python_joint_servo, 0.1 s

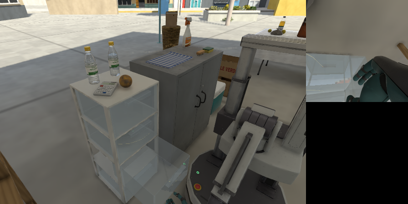R joints 2 49 24 -69 -67 -15, 410 -216 138, -32 -95 0, 52 -17 -84, 34, tips 15 23 122, 21 72 123, 4 72 123, -13 73 120, -28 75 107. Torso joints 302. Camera 870 53 1093, -63 -57 -53, -66 75 -1
arm.servo_j([0.030, 0.850, 0.024, -1.212, -1.164, -0.263])
arm.gripper.move(0.034)
arm.move_thumb(0.015, 0.023, 0.122)
arm.move_index(0.021, 0.072, 0.123)
arm.move_middle(0.004, 0.072, 0.123)
arm.move_ring(-0.013, 0.073, 0.120)
arm.move_little(-0.028, 0.075, 0.107)
torso.move(0.302)

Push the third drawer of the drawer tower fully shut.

arm.servo_j([0.097, 0.802, 0.024, -1.272, -1.067, -0.297])
